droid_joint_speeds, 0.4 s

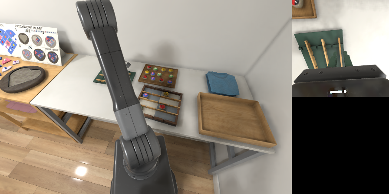R joints -19 51 76 0 53 -53, 611 119 883, 0 0 -100, -95 31 0, 20. Torso joints 476. Base. Camera -91 -6 1513, 63 -6 -77, -10 -100 0

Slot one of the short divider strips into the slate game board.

[0.00, 0.07, 0.00, 0.00, -0.08, 0.00, 0.82, 0.000, 0.000, 0.000, 0.000]
